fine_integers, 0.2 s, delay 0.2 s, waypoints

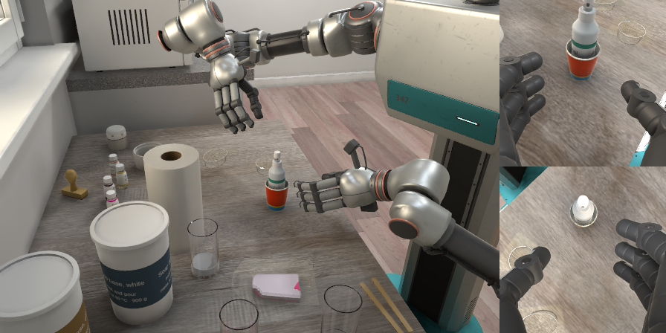R 437 -261 212, -20 46 -86, 89 45 4, 63, tips 0 -41 145, 23 39 146, 0 39 147, -23 39 146. L 387 -84 102, 19 -90 -39, -98 -21 0, 75, tips 0 47 145, 23 -45 147, 0 -45 147, -23 -45 147. Base. Camera 955 465 583, -51 -71 -49, -81 58 0
43703,-26060,21155,-13886,-22945,-4265,6267,0,-4121,14514,2303,3904,14641,0,3917,14672,-2303,3850,14627,38676,-8373,10191,16820,-13586,11120,7455,0,4727,14541,2303,-4506,14654,0,-4498,14668,-2303,-4532,14671,0,0,0

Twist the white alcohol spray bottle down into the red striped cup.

done
